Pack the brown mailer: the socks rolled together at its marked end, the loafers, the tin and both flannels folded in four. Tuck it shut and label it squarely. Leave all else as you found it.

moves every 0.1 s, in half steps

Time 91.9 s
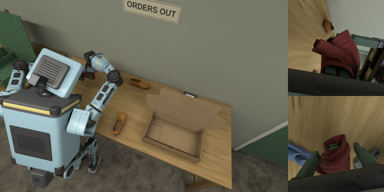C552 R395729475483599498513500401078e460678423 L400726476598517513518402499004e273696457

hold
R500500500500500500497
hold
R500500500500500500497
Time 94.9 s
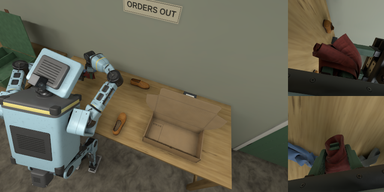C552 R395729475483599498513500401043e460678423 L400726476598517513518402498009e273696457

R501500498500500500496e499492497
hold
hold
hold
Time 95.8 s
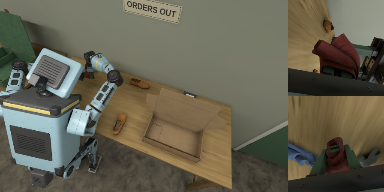C552 R395729475483599498513500401039e460677422 L398725476598517513518402498009e272696457

L484496499
R500500500500500500497 L482498498
R500500500500500500496 L485498497
L491498499
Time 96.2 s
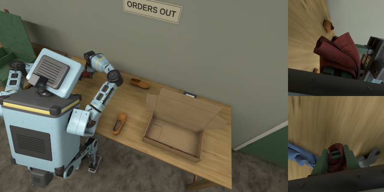C552 R395729475483599498513500401035e460677422 L395725475598517513517402498009e268697455

R500500500500500500497
hold
R500500500500500500497
hold
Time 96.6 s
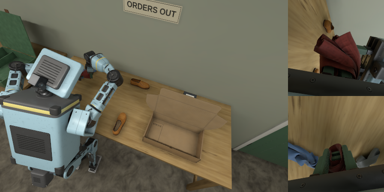C552 R395729475483599498513500401030e460677422 L395725475598517512518402498009e267697455

hold
hold
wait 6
L500500500500500500510
hold
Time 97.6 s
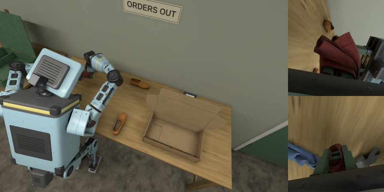C552 R395729475483599498513500401030e460677422 L395725475598517512517402499015e267697455

hold
R500500500500500500497
R500500500500500500509
R500500500500500500497
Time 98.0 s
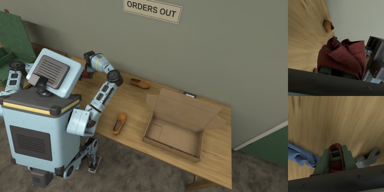C552 R395729475483599498513500401029e460677422 L395725475598517512517402499017e267697455

hold
hold
R500500500500500500509
hold
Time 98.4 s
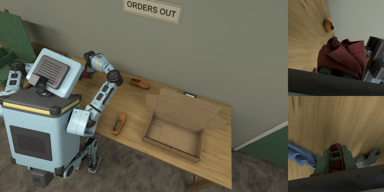C552 R395729475483599498513500401029e460677422 L395725475598517512517402499017e267697455

hold
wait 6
L500500500500500500491
hold
hold
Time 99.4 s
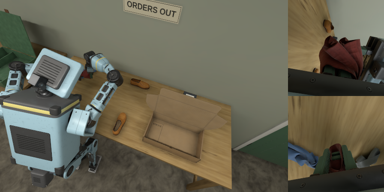C552 R395729475483599498513500401029e460677422 L395725475598517512517402499007e267697455

hold
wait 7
L496500499
L491500499
L489498498
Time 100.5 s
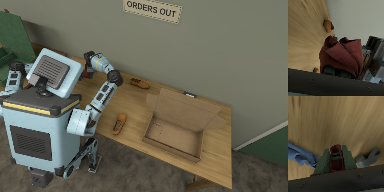C552 R395729475483599498513500401028e460677422 L393725475598517512517402499006e267697455

L489498498
R502500501500500500497
R502500501500500500496
hold
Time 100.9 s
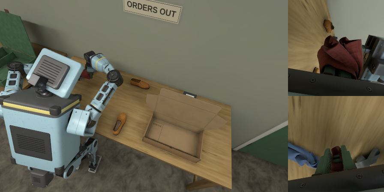C552 R395729475483599498513500401024e460677422 L392724475598517512517402499006e265697454

R500500500500500500497
hold
R498500499500500500497
hold
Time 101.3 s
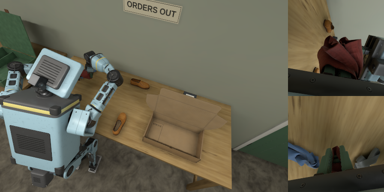C552 R395729475483599498513500401018e460677422 L392724475598517512517402499006e265697454

R500500500500500500497
hold
R500500500500500500497
hold
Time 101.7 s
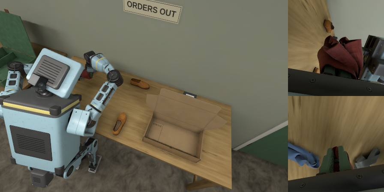C552 R395729475483599498513500401013e460677422 L392724475598517512517402499006e265697454

R500500500500500500497
hold
R500500500500500500497
hold
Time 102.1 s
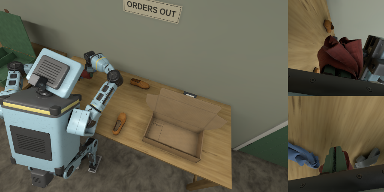C552 R395729475483599498513500401004e460677422 L392724475598517512517402499006e265697454

R500500500500500500497
hold
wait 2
R500500500500500500540
R500500500500500500540
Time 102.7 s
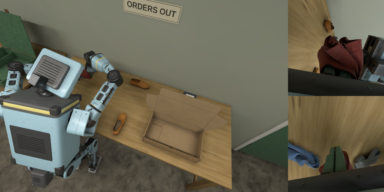C552 R395729475483599498513500401001e460677422 L392724475598517513517402499006e265697454

R500500500500500500540
R500500500500500500540
hold
hold
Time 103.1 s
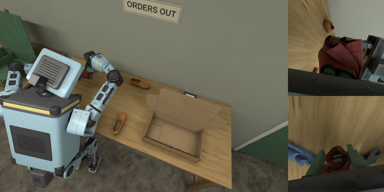C552 R395729475483599498513500401055e460677422 L392724475598517512517402499006e265697454

hold
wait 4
L499500502500500500519
hold
L500500500
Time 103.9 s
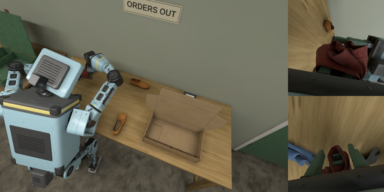C552 R395729475483599498513500401055e460677422 L392724475598517512517402499024e265698454

hold
hold
hold
hold
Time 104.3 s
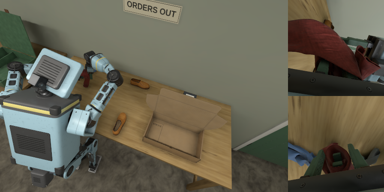C552 R395729475483599498513500401055e460677422 L392724475598517512517402499025e265697454

hold
hold
hold
hold
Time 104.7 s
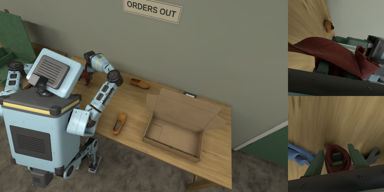C552 R395729475483599498513500401055e460677422 L392724475598517512517402499025e265697454

hold
hold
hold
hold
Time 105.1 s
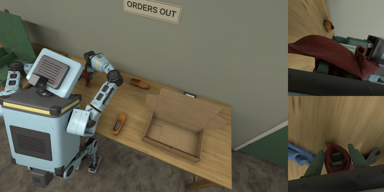C552 R395729475483599498513500401055e460677422 L392724475598517512517402499025e265697454

hold
hold
hold
hold
L500500500500500500490
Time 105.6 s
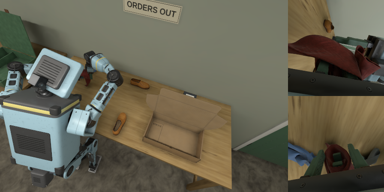C552 R395729475483599498513500401055e460677422 L392724475598517512517402499023e265697454

L500500500500500500490
L500500500500500500494
hold
hold
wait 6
